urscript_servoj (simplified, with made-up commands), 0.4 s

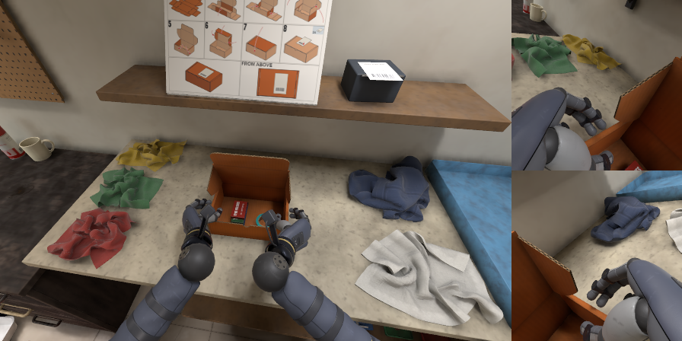R joints 13 8 -57 109 -46 -90 138, 501 -24 919, 77 32 -54, 39 -92 0, 26, tips 15 26 124, 24 68 126, 6 67 125, -10 41 63, -22 40 57. L joints -8 17 -25 123 -39 -68 123, 498 193 917, 78 -30 -55, -36 -93 0, 27, tips 15 -26 124, 24 -68 125, 6 -68 125, -10 -41 64, -21 -39 58. Torso joints 750. Base. Head 8 45. Camera 131 11 1464, 70 10 -71, 14 -99 0
right: servoj([0.2299, 0.1423, -0.9999, 1.9007, -0.8109, -1.5744, 2.4095])
right: rq_move(185)
right: set_thumb([0.015, 0.026, 0.124])
right: set_index([0.024, 0.068, 0.126])
right: set_middle([0.006, 0.067, 0.125])
right: set_ring([-0.010, 0.041, 0.063])
right: set_little([-0.022, 0.040, 0.057])
left: servoj([-0.1388, 0.2949, -0.4433, 2.1549, -0.6728, -1.1816, 2.1500])
left: rq_move(184)
left: set_thumb([0.015, -0.026, 0.124])
left: set_index([0.024, -0.068, 0.125])
left: set_middle([0.006, -0.068, 0.125])
left: set_ring([-0.010, -0.041, 0.064])
left: set_little([-0.021, -0.039, 0.058])
set_torso([0.750])
set_base([0.000, 0.000, 0.0000])
set_head([0.1408, 0.7838])

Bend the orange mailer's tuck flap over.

right: servoj([0.2280, 0.1713, -0.9994, 1.9461, -0.7991, -1.5827, 2.3641])
right: rq_move(119)
right: set_thumb([0.015, 0.013, 0.124])
right: set_index([0.024, 0.081, 0.125])
right: set_middle([0.006, 0.081, 0.125])
right: set_ring([-0.010, 0.041, 0.065])
right: set_little([-0.021, 0.040, 0.059])
left: servoj([-0.1561, 0.3367, -0.4187, 2.1752, -0.6166, -1.1474, 2.1481])
left: rq_move(103)
left: set_thumb([0.015, -0.008, 0.124])
left: set_index([0.024, -0.086, 0.125])
left: set_middle([0.006, -0.086, 0.125])
left: set_ring([-0.010, -0.040, 0.066])
left: set_little([-0.021, -0.039, 0.059])
set_base([0.000, 0.000, -0.0002])
